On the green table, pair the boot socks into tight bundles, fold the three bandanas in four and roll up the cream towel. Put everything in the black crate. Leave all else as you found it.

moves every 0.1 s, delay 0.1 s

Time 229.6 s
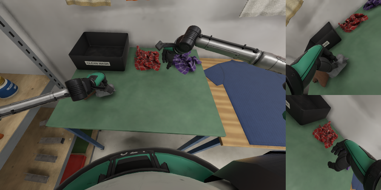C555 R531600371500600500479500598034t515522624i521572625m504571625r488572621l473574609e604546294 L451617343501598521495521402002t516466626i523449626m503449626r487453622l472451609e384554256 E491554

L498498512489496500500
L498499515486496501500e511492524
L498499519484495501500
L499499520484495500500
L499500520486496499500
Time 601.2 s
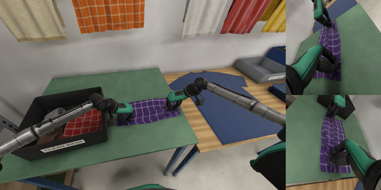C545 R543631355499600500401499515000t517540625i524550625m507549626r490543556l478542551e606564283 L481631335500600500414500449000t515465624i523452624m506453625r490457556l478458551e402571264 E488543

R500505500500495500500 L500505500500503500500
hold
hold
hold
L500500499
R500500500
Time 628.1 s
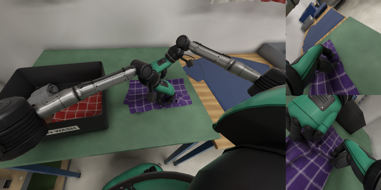C551 R522605358499600500404499471000t514532625i523547624m505547625r490542556l478542551e597553305 L529605325501600501401502485001t516460623i523444625m506444625r489457556l478458551e437554273 E474546

hold
Lt501492498
hold
Li500505499
Lt501492497
Lm500506497
hold
Li499505498m500506498
hold
R500504501
hold
hold
R500505500
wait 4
R500501501 L498501500
R500498501 L498498500
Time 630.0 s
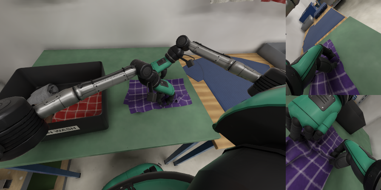C551 R522605358499600500404499471000t514532625i523547624m505547625r490543556l478542551e597553305 L529605325501600501401502485001t516460623i524444625m506445625r489457556l478458551e437554273 E474546

R500492501 L499492501
R501487500 L500487500
R501484499 L501485499e499490503
R500486499 L500486499e498488503
R499489500 L500489500e498487503
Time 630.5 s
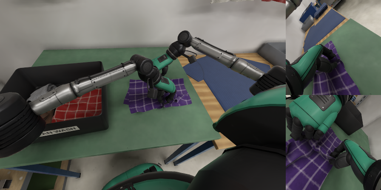C551 R522600357499600500404499471000t514532625i523547624m505547625r490543556l478542551e598552304 L528600325501600501401501485000t516460623i524444625m506446625r489457556l478458551e436552273 E474546

R499492500 L500492500e498490503
L500496500e499494502
hold
hold
hold
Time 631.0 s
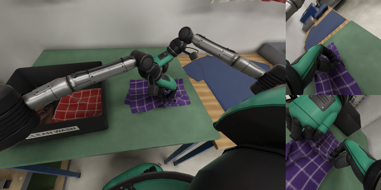C551 R522597357499600500404499471000t514532625i523547624m505547626r490543556l478542551e598551304 L528597325501600501401501485000t516460623i524444625m506446625r489457556l478458551e436548274 E474546

hold
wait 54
R500495500 L500496500
R500491500 L500491500
R500485500500501500500 L500485500
R500483499500502499500 L500482499499500500500
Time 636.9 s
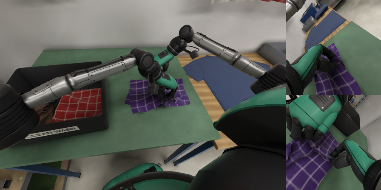C551 R522595357499600500404499471000t514532625i523547624m505547626r490543556l478542551e598551305 L528595325501600501401501485000t516460623i524444625m506446625r489457556l478458551e436547274 E474546

R500479499 L500479499e498483503
R499478500500501500500 L500477499e498477504
R499477500500502500500 L499476500500499501500e498479503
R499477499 L499477499e499485502
R499477499 L499477498e498487501
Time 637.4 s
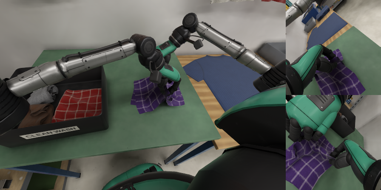C551 R522585357500600500403500474000t514532625i523547624m505547626r490543556l478542551e598548305 L528585325500600500401500484000t516460623i524444625m506446625r489457556l478458551e435539276 E474546

R498477499500501500500 L498477498e496484500
R496477498 L497476498500499499500e495479500
R494477498500502500500 L495477498e493480499
R493478497 L494478497500499500500e494484499
R492479497500501500500 L492479497e493484498
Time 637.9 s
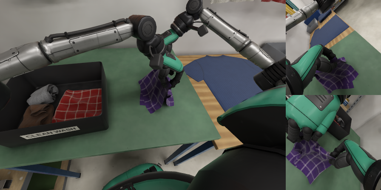C551 R520573357500600500403500476000t514532625i523547625m505547626r490543556l478542551e597546307 L526573324500600500401501483000t516460623i524444625m506446625r489457556l478458551e433531276 E474546

R490479496500501500500 L492479497499499500500e492480497
R489480496 L491480497e491481496
R490482496 L491482496500499500500e492488497
R491484497500501500500 L492484497500499500500
R493488497 L494488497
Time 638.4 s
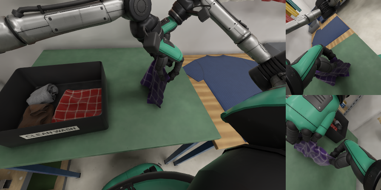C551 R515563355500600500403500477000t514532625i523547625m505547626r490543556l478542551e594545310 L522563322500600500402500481000t516460623i524444625m506446625r489457556l478458551e429522274 E474546

R495492498 L496491498500499500500
R498496499
hold
R500499500
hold
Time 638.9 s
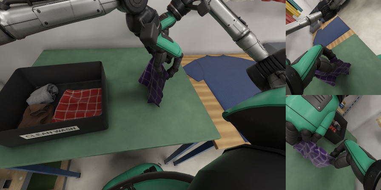C551 R513561354500600500402500478000t514532625i523547625m505547626r490543556l478542551e593544311 L521560322500600500402500480000t516460623i524444625m506446625r489457556l478458551e427521273 E474546

hold
hold
hold
hold
hold
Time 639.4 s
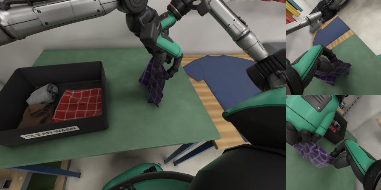C551 R513560354500600500402500478000t514532625i523547625m505547626r490543556l478542551e592544311 L521560322500600500402500480000t516460623i524444625m506446625r489457556l478458551e427521273 E474546

hold
hold
hold
hold
hold
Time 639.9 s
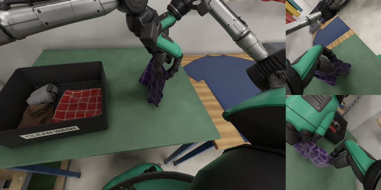C551 R513560354500600500402500478000t514532625i523547625m505547626r490543556l478542551e592544311 L521560322500600500402500480000t516460623i524444625m506446625r489457556l478458551e427521273 E474546

hold
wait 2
E501500
E515502
E540506
E567510
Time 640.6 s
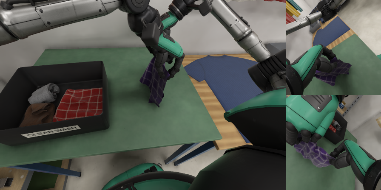C552 R516560354500600500402500480000t514532625i523547625m505547626r490543556l478542551e594544309 L523560321500600500402500483000t516460623i524444625m506446625r489457556l478458551e428521275 E475546

E579512
E567510
hold
hold
hold
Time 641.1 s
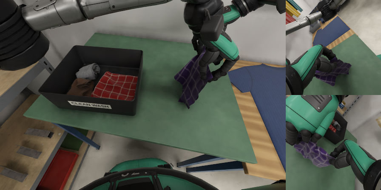C555 R554559344500600500401500512000t514532625i523547625m505547626r490543556l478542551e614543277 L550559310500600500401500514000t516460623i524444625m506446625r489457556l478458551e445520296 E494549

hold
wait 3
R495498501 L495498500500499500500
R489496502 L489496501
R482494503 L482493503500498500500
R477493505 L477492503500497500500
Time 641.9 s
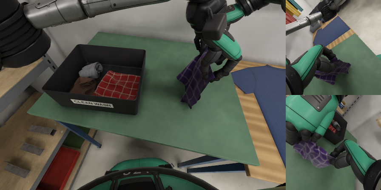C555 R553559343500600500401500513000t514532625i523547625m505547626r490543556l478542551e614543277 L549559310500600500401500514000t516460623i524444625m506446625r489457556l478458551e444519297 E494549

R473493506 L474492504500496500500
R471493506 L472494504500496501500e474494496
R470494505 L471495504500497501500
R471494505 L470495503500497500500
R470496505 L470496503500497500500
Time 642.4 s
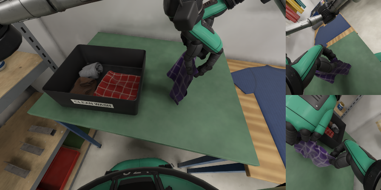C555 R540556346500600500401500513000t514532625i523547625m505547625r490543556l478542551e607544285 L536556312500600500400500508000t516460623i524444625m506446625r489457556l478458551e432518295 E494549

R470497506 L470497504
R470498505 L470498504499499501500t501491497
R471499505 L470499503499499501500e475500491
R470499505 L471499503
R470500505e483497513 L470500503
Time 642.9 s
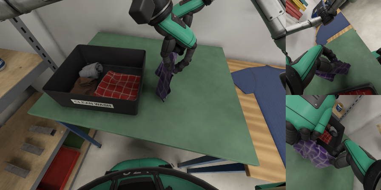C555 R525555349500600500401500513000t515532625i523548625m505547625r490543556l478542551e597545293 L521554314500600500400500505000t516460623i524444625m506446625r489457556l478458551e419519292 E494549

R470502504 L470502503
R471503504 L470504503
R471505503 L471505503
R471507503 L471507502
R471508503 L471508502e477505485
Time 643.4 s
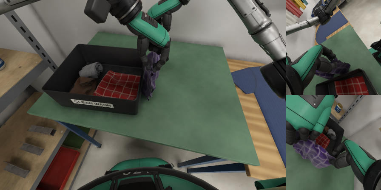C555 R510556351500600500401500513000t515532625i523548625m505547625r490543556l478542551e588544299 L506555316500600500400500505000t515460623i524444625m506446625r489457556l478458551e407522286 E494549

R471509503 L471509503e479504485
R472510503 L472510503
R473512503 L473513503
R474514504 L473514503
R475515504 L474515503
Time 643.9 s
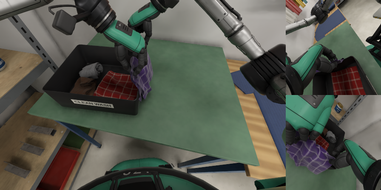C555 R496561352500600500401500513000t515532625i523548625m505547625r490543556l478542551e578546303 L492561318500600500400500505000t515460623i524444625m506446625r489457556l478458551e397525279 E494549

R478516503 L478515502
R482514502 L482514501
R487511501 L486511500
R491507501 L490508500
R495504501 L495504500
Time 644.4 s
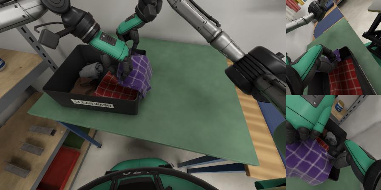C555 R485568353500600499401500513000t515532625i523548625m505547625r490543556l478542551e571548304 L481568319500600500400500505000t515460623i523445625m506445625r489457556l478458551e391530273 E494549

hold
L500500500
hold
hold
hold
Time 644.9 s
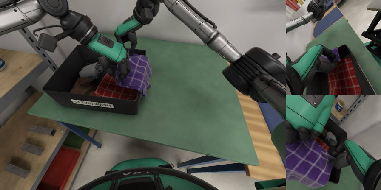C555 R484570354500600500401500513000t515532625i523548625m505547625r490543556l478542551e570548304 L480569319499600500400499505000t515460623i523445625m506445625r489457556l478458551e390530273 E494549

hold
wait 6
R497503500 L498504500
R494507500 L495508500
R491513499 L490513500500499500500
R488516499501500500500 L488516500e492503491
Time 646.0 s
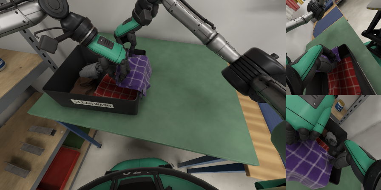C555 R483571354500600500401500513000t515532625i523548625m505547625r490543556l478542551e569549304 L479571319499600500400499505000t515460623i523445625m506446625r489457556l478458551e390531272 E494549

R486519500 L486519501
R485519501 L485520502500500499500
R484520501 L483521502
R483520501500500499500 L483520502500500498500
R483520501500500498500e484500502 L483519502500500498500
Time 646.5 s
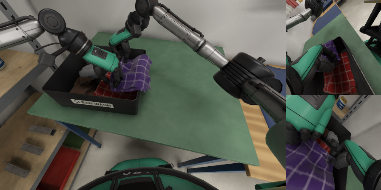C555 R476580354500600500401500513000t515532625i523548625m505547625r490543556l478542551e565552304 L472580320500600500400500504000t515460623i523445625m506446625r489457556l478458551e386534267 E494549

R483519502500500497500 L483519502500500497500
R483519502500500497500 L482519501500500497500
R481519502500500496500 L481519502500500496500
R481517503500500496500 L480518502500500496500
R480516503500500496500 L480517502500500496500
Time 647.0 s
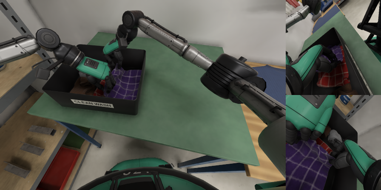C555 R467590355505600500401505513000t515532625i523548625m505547625r490543556l478542551e555552304 L463590321505600500400505504000t515460623i523445625m506446625r489457556l478458551e383538262 E494549

R482514502500500496500 L482515502500500496500
R484512502500500496500 L484513501500500496500
R488509502500501496500 L487509501500500496500
R491506501 L491506501500500497500
R495503500500500499500
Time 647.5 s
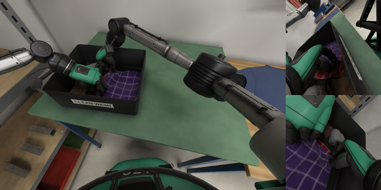C555 R459597356513599498402513513000t515532625i523548625m505547625r490543556l478542551e542551304 L455597322513599500401513504000t515460623i523445625m506446625r489457556l478458551e381541257 E494549

L499501499
hold
hold
L500500500
hold
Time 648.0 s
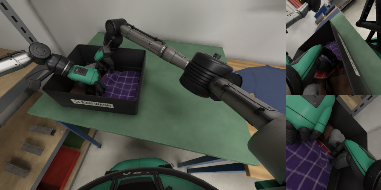C555 R458598356514599498402514513000t515532625i523548625m505547625r490543556l478542551e540550304 L454598322514599500401514504000t515460623i523445625m506446625r489457556l478458551e380541256 E494549

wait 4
R498500501 L498499500
R496500501e495493501 L496499500
R495499501e494492502 L495500500
R495499501e495492501 L495500500
hold
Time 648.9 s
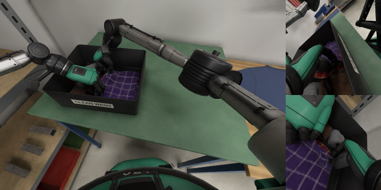C555 R456598356514599498402514513000t515532625i523548625m505547625r490543556l478542551e539548304 L452598322514599500401514504000t515460623i523445625m506446625r489457556l478458551e380541256 E494549

hold
L500500500
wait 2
R499500500t501515495i499496498m500494497 L499500500t501492498
R498500500t501509497i501505501m501502499r500499502l500500501 L497500500t500499499i500499500m500499499r500500502l500501501
R497499500t500499499i501514501m501514500r500499503l501498505e497493502 L496499500t500509501i500492501m500491500r500501504l501502505
